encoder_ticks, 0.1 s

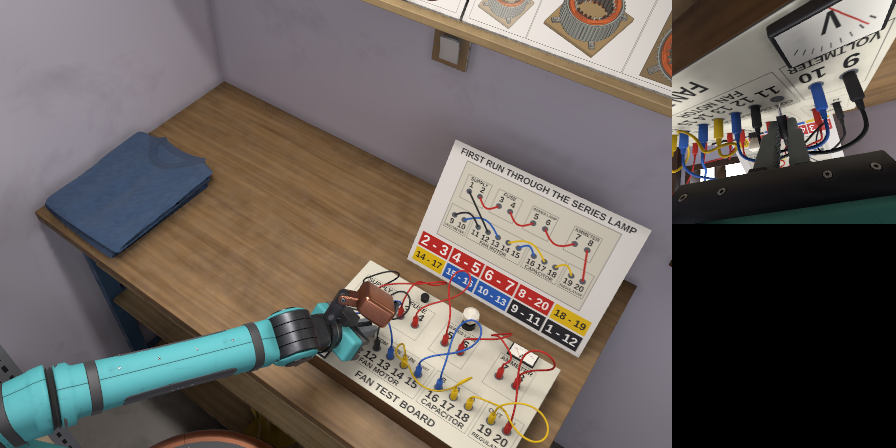R joints 59 -32 137 22 27 -27, 314 -357 92, 53 -57 -63, 73 68 0, 11. Camera -350 -359 1153, 66 6 -75, 9 -100 -1
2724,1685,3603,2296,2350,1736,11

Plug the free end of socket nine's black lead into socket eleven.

2724,1687,3610,2302,2342,1730,8
